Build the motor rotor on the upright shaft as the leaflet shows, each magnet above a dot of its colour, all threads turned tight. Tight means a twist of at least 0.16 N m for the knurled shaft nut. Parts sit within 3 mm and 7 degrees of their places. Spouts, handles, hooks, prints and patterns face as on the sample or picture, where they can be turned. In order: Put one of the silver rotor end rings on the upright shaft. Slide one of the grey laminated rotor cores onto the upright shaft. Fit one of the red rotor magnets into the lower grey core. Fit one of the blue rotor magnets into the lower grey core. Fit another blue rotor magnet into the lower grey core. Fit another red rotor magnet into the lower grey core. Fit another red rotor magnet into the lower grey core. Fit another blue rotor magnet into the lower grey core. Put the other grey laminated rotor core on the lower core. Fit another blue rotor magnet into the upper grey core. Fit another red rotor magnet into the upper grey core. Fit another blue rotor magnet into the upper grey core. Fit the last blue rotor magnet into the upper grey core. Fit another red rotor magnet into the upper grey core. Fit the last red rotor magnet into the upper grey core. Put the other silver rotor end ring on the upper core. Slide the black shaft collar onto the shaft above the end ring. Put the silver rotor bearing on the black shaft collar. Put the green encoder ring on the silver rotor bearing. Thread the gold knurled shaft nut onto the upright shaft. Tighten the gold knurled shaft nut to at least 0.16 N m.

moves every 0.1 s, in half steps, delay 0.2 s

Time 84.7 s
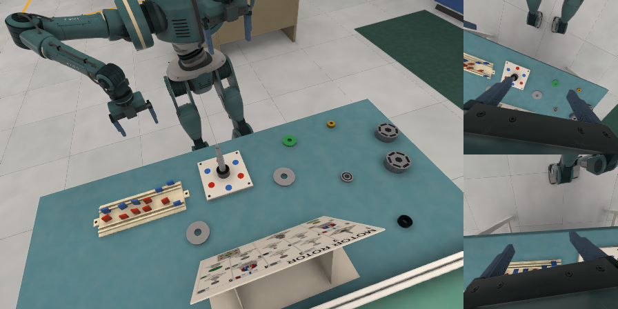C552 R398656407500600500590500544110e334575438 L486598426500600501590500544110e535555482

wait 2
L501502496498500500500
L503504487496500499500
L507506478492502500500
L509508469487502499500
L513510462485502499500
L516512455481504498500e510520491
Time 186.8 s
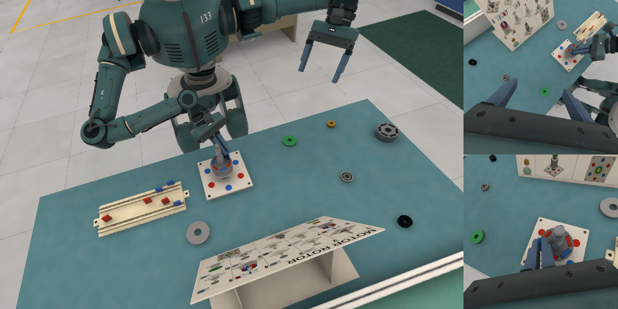C552 R475668380546578457432501427006e378634382 L546612399468586462423499564090e581597486

R500512500
R500512500
R500514500500498500500
R500516500
hold
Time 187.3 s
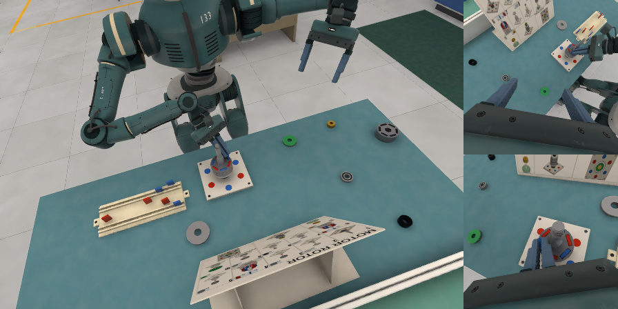C552 R475670380547577457432501427006e378635383 L546612399468586461423499564090e581597486

hold
hold
R500500500500500500500
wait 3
R500500500500500500510
R500500500500500500506
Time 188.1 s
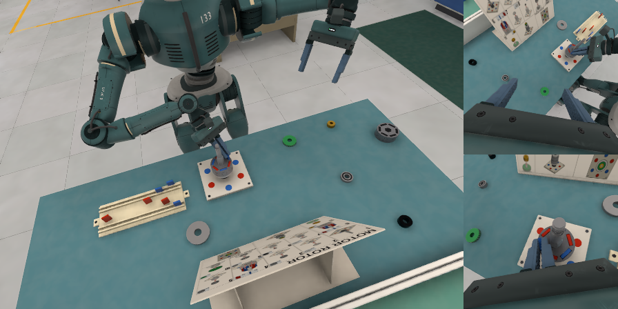C552 R475671380547577457432501426006e377636383 L546612399468586462423499563090e581597486

hold
hold
R500496500
R502490500
R501482498
R500478500
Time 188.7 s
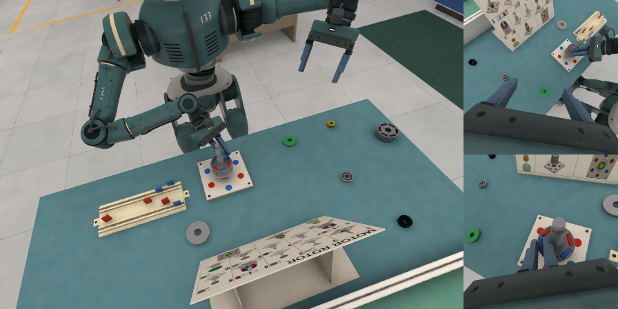C552 R475671380547577457432501426012e378635383 L546612399468586462423499564090e581597486

R500482500
hold
hold
R500500500502502501488
hold
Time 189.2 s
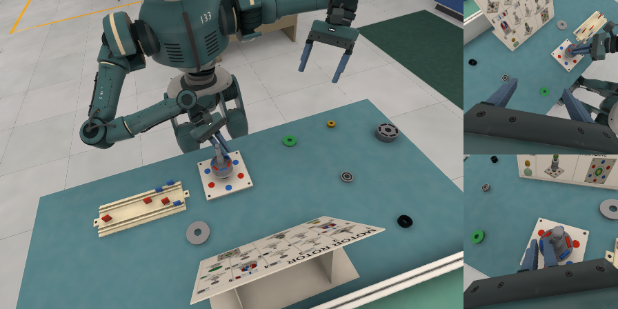C552 R476667380547577457432501426012e378634382 L546612399468586462423499564090e581597486

R500500500500500500500
hold
hold
R500506500
R500512500
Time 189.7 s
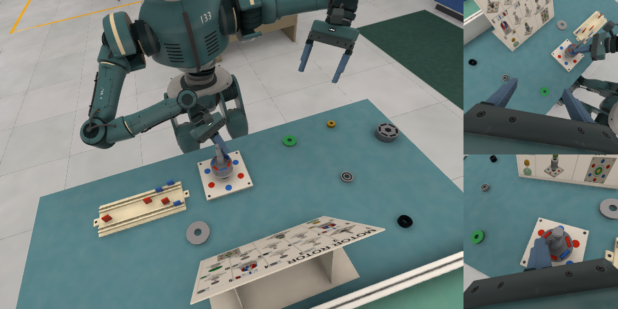C552 R476667380547577457432501427000e379634382 L546612399468586462423499564090e581597486

R500516500
R500518500
R500524498
R500526498
R500524498
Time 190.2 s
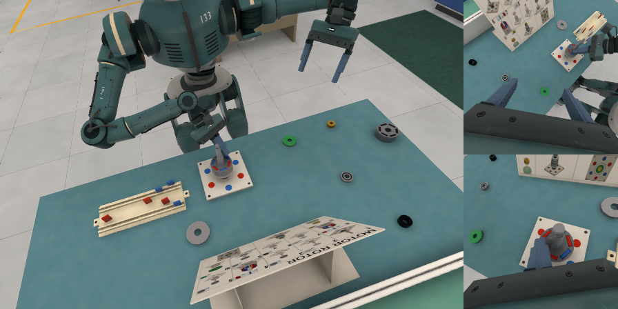C552 R476670380547577457432501427000e378635383 L546612399468586461423499564090e581597486

R500522498
R500516500
hold
hold
R500494502
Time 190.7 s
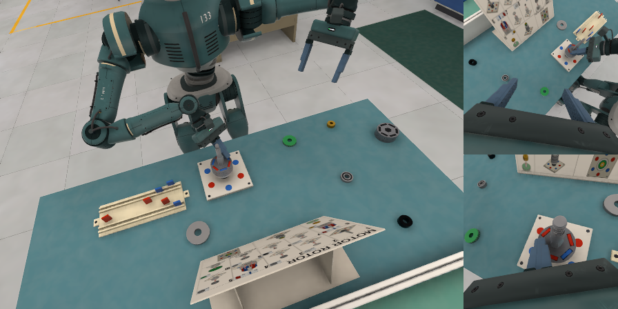C552 R476672380548577457432501427000e377637383 L546612399468586461423499564090e581597486

R503472505
R508434506
R504408507e524456473
R495396503e516446471
R482396492500500500540e499444478
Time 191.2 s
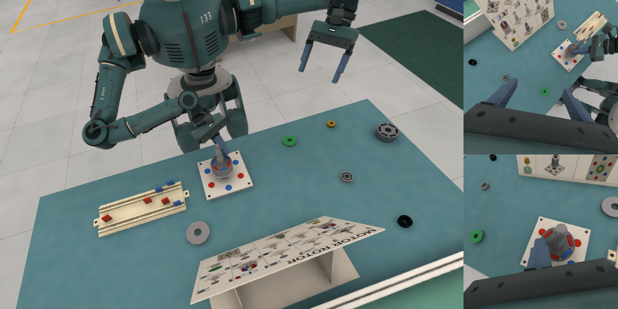C552 R476663381547577457432501427000e381631380 L546612399468586462423499563090e581597486

R459408477
R442420465
R427436454
R422452449
R417462446
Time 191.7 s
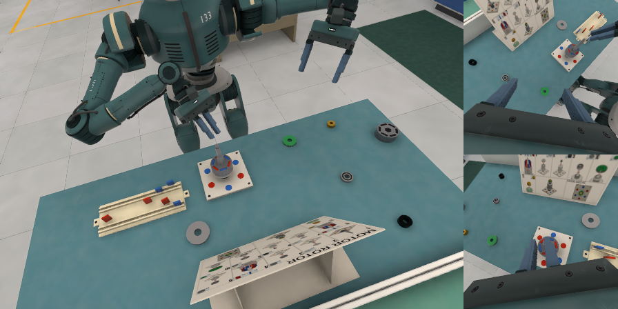C552 R466638375547577457432501427025e370618378 L546612399467586462423499564090e581596486

R414464443
R414466441
R414466443
R414466443
R414466443
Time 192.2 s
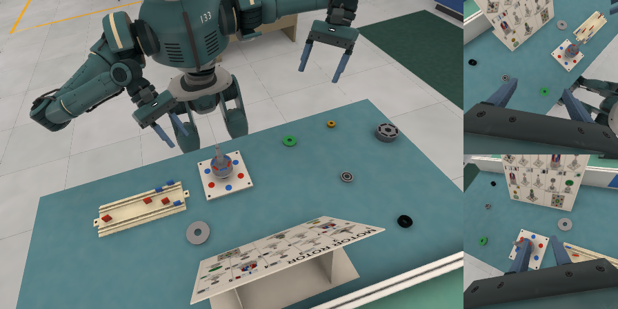C552 R443627360547577458432501427040e345611389 L546612399467586461423499564090e581596486

R414466443
R415464445
R419464446
R427464452
R444470464
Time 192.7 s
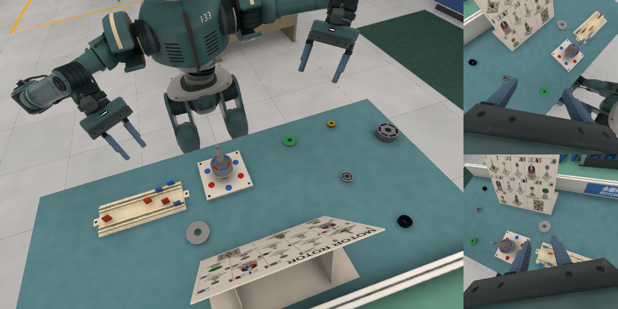C552 R417617343547578458432501426040e333605401 L546612399467586461423499564090e581596486

R464480478498502500500
R485490489
hold
hold
R500500500
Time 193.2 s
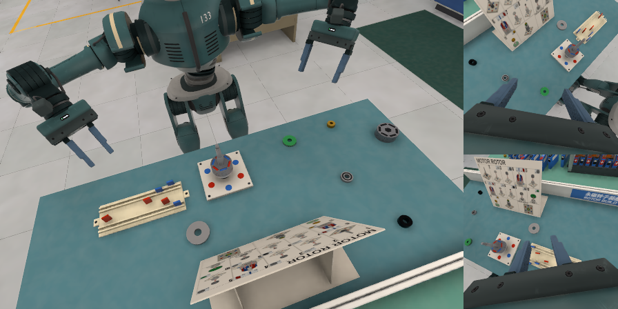C552 R408612338547577457432500427040e331604403 L546612399468586462423499564090e581596486

L502500500
L513496501500496500500
L528496504500492500507
L549516507500488498500
L570542508500484498500
L580560509500480500500
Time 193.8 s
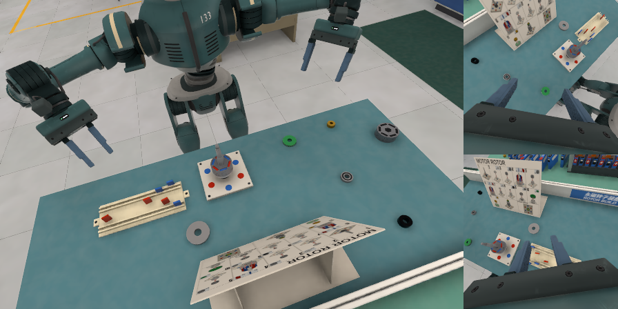C552 R408612337547577457432500427040e331604403 L550612399469586460420499560095e580597489

L580564509500478500500
L582566509500478500500
L582566509500480500500
L583566511500480500500
L580566509500480498500
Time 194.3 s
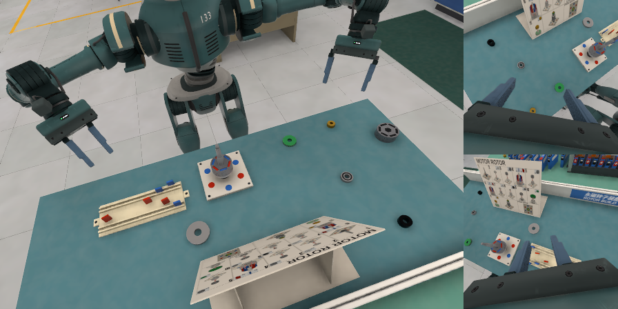C552 R408612337547577457432500427040e331604403 L572629402477586455410499544097e579597501

L580566509500480498500
L580566509500478500500
L580566509500478500500
L581568511500480500500
L580566509500480500500
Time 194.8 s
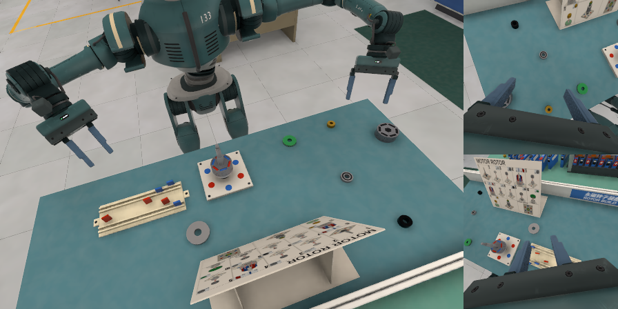C552 R408612337547577457432500427040e331604403 L596649405487587451403499524097e578597503

L580564509500478498500
L579566510501480498500
L579570510502480500500
L572570509500482500500
L562564508500484498500
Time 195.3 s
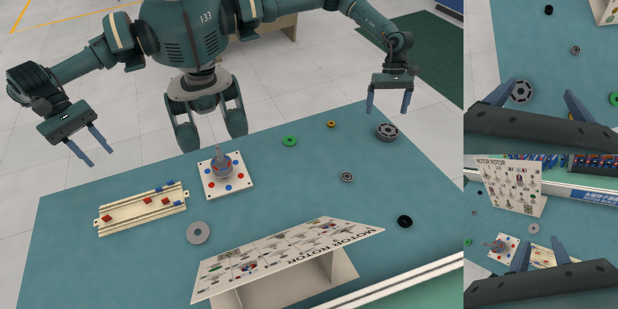C552 R408612338547577457432500427040e331604403 L616665407496587451400500508097e579601496

L538552505500490498500
L519536502500494500500
L506518501
hold
L500500500
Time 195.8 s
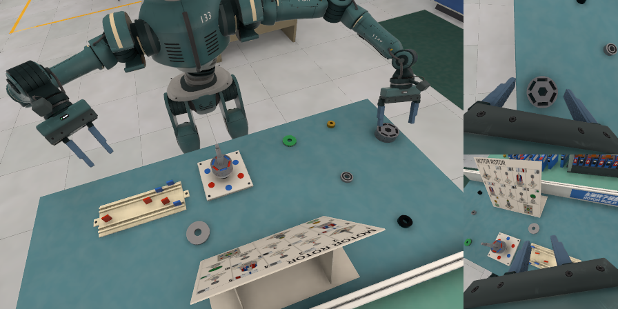C552 R408612337546577457432500427040e331604403 L627679409501587451400500497097e580606490

hold
L498502500
L490514500
L484528500500500500490
L485538499
L491540498
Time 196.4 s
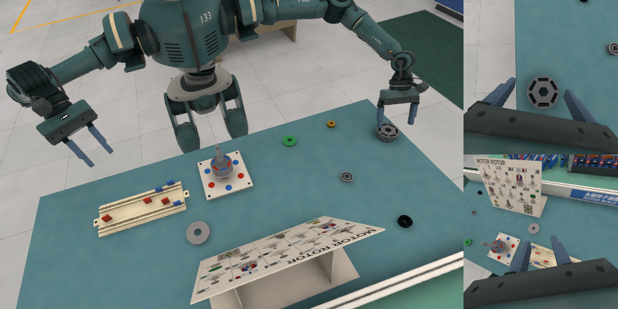C552 R408612337547577457432500427040e331604403 L626682409502587450400500497097e580607490

L496536501
L498528500
L500516500
hold
hold
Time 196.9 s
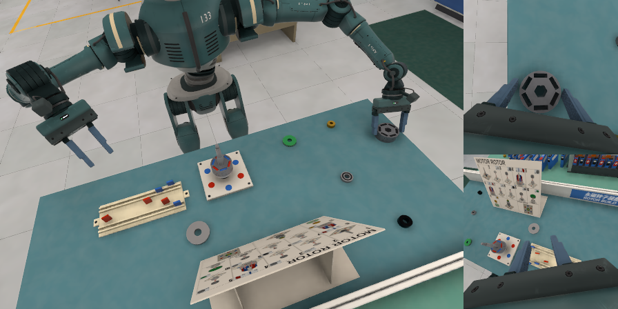C552 R408612337547577457432500427040e331604403 L624691409501587450400500497087e580610488

L500498502500500500460
L500500502500500500460
L500500500500500500460
L500500498500500500460
L500500500500500500490
L500500500500500500490
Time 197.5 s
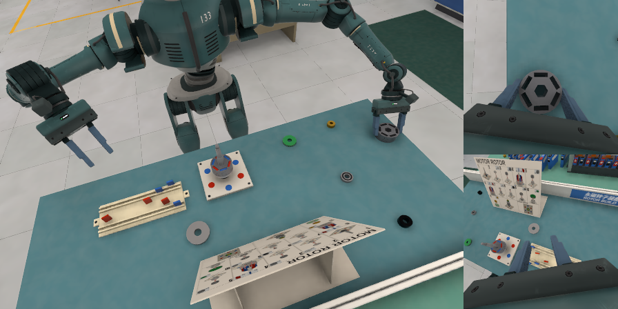C552 R408612337547577457432500427040e331604403 L624691409501587450400500497076e580610488

L500500500500500500490
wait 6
L500498500
hold
hold
L498478500
L494456499
L477428491498504499500
L450410489498510499500
L424416483498514499500
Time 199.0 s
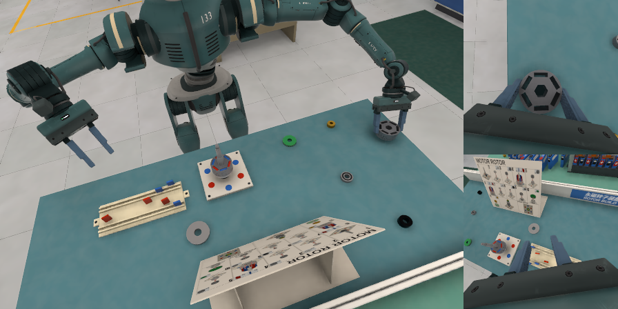C552 R409612337546577457432500427040e331604403 L622684409501587451400500498076e580606491

L410436479498516500500
L397454474500518502500
L395460474498520500500
L391466475498520500500
L393466475498520500500
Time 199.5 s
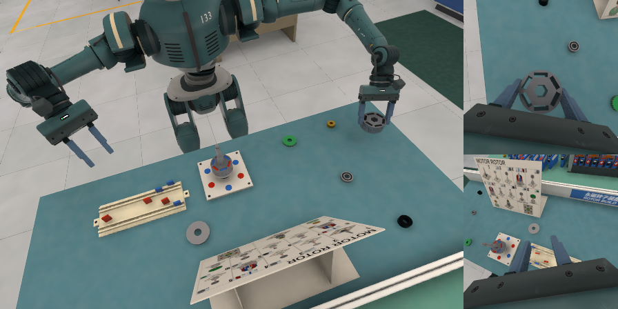C552 R409612337546577457432500427040e331604403 L598669403493587451401500514076e579600499

L395466474498520500500
L393468475500520500500
L393468475500520500500
L391468475498520500500
L393466477498520500500e506504466
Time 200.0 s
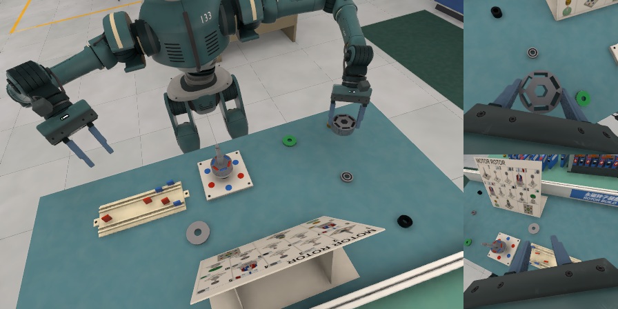C552 R409612337546577457432500427040e331604403 L569662396485587454405500532076e579601496

L393468477500520500500e507504453
Re498498500 L393468477498520500500e504504448
L394468478499520502500e500512442
L394466478499520502500e498512435
L394468478500520500500e497508427
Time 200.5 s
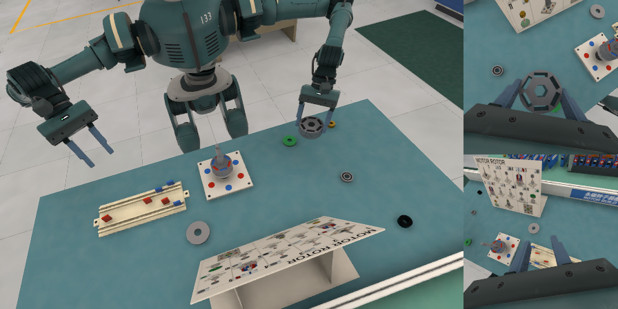C552 R409612337546577457432500427040e331603403 L540654389476587457413500549076e581604483

L395466476500520500500e490508416
L393466475499520502500e485504413
L395468476499518502500e479504413
L396466478498518500500e472500410
L394466478498520500500e465494408
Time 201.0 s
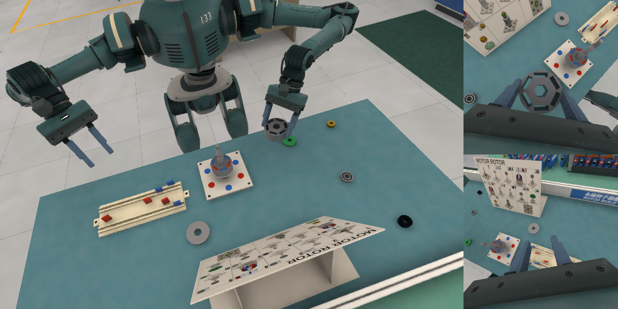C552 R409612337546577457432500427040e331603403 L508646382468587463424500565076e577606460

L396468478498520500500e460494411
L398470478499520502500e450490411
L400472477499518502500
L403484480500518500500
L414494484500516500500
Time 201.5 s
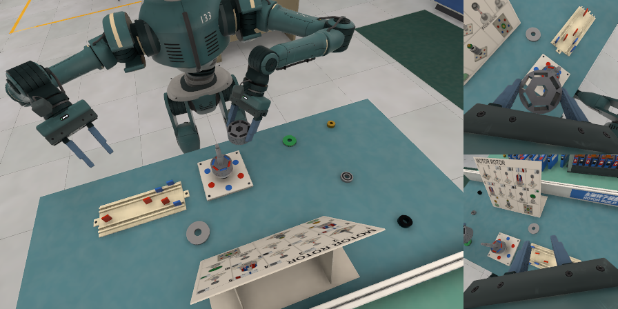C552 R409612337546577457432500427040e331603403 L482640376462587469436500577076e565604435

L442510489499512502500
L474520494
L496514499
L500500502500500500500
L502496501
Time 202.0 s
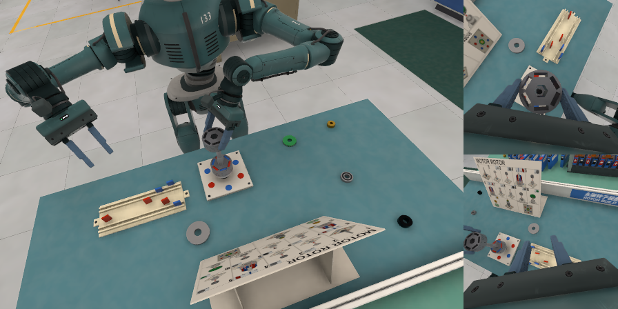C552 R409612337546577457432500427040e331603403 L469643373459587472443500582076e556606426

hold
L502496501
L501502504498500500500
L499510506
L499518506
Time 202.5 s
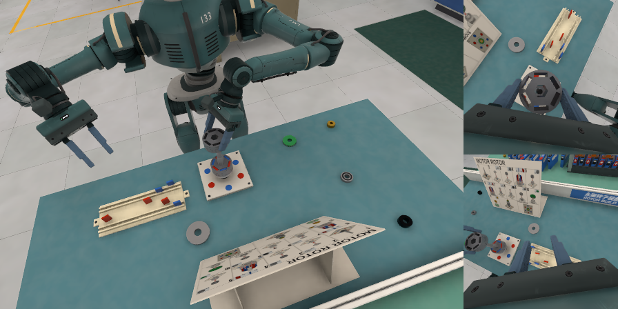C552 R409612337547577457432500427040e331603403 L469644374459587472443500582076e556607426

L501520504
L500520502
L500520502
L500522502
L502528501
